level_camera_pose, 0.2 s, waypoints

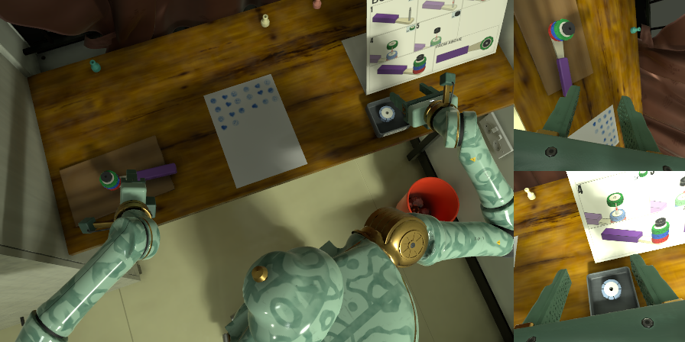R 378 1035 501, -24 65 72, 95 0 32, 70. L -274 965 246, -27 71 65, 15 -64 75, 45. Base. Camera 1223, 0 96 28, 100 0 0
R594759375476565572595500532070 L432741311473571565515436575045 B500500500

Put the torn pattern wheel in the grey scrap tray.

R595755375
